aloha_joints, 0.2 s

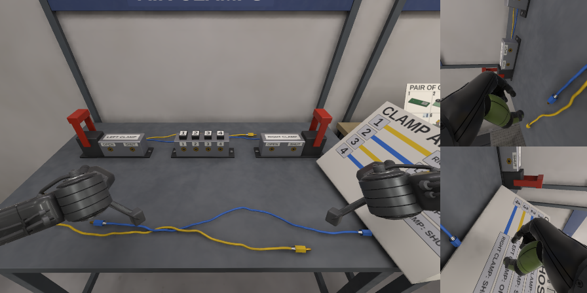R joints -32 133 15 136 43 -81 70, 407 -408 155, 0 -77 -63, 100 0 0, 20, tips 15 23 124, 15 71 125, 6 43 74, -10 40 66, -21 39 60. L joints 61 61 -64 135 24 -111 37, 421 338 125, 4 68 -73, -100 5 -1, 19, tips 15 -23 125, 15 -71 125, 6 -44 75, -10 -40 66, -21 -39 60. Torso joints 369. Base. Head 0 37. Camera 109 0 532, 79 0 -61, 0 -100 0
[1.057, 1.062, -1.115, 2.363, 0.422, -1.945, 0.642, 0.20, 0.015, -0.023, 0.125, 0.015, -0.071, 0.125, 0.006, -0.044, 0.075, -0.010, -0.040, 0.066, -0.021, -0.039, 0.060, -0.563, 2.317, 0.255, 2.376, 0.756, -1.412, 1.218, 0.20, 0.015, 0.023, 0.124, 0.015, 0.071, 0.125, 0.006, 0.043, 0.074, -0.010, 0.040, 0.066, -0.021, 0.039, 0.060, 0.369, 0.000, 0.000, 0.000, -0.001, 0.651]

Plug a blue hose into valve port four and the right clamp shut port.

[1.011, 1.074, -1.204, 2.354, 0.276, -1.918, 0.606, 0.20, 0.014, -0.023, 0.125, 0.015, -0.071, 0.125, 0.006, -0.044, 0.075, -0.010, -0.040, 0.066, -0.021, -0.039, 0.059, -0.736, 2.320, 0.257, 2.374, 0.629, -1.454, 1.345, 0.20, 0.015, 0.023, 0.124, 0.015, 0.071, 0.125, 0.006, 0.043, 0.074, -0.010, 0.040, 0.066, -0.021, 0.039, 0.060, 0.369, 0.000, 0.000, 0.000, -0.002, 0.651]
